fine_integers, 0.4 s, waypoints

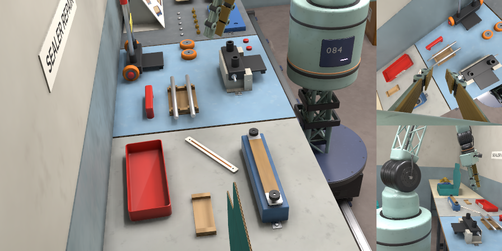R 343 -486 1083, 4 -34 -94, -74 62 -25, 46. Camera 1638 -638 1684, -80 3 -59, 9 99 -8
34343,-48595,108337,12285,-27282,4978,4554

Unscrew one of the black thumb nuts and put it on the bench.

38311,-47672,107146,3207,-30879,4850,4555
